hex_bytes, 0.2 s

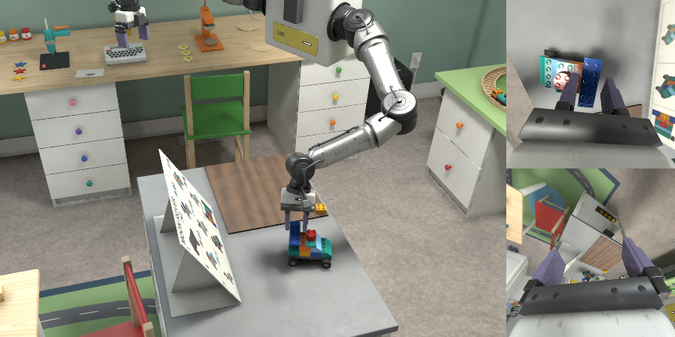R -396 769 1778, 3 99 -11, 52 8 85, 94. L 138 1077 1190, -3 93 -38, -100 -1 6, 39. Base. Camera 1206, 1 59 81, 100 -1 0

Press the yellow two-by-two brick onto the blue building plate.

8008008008008008000007227967517F980E7FE964800800800
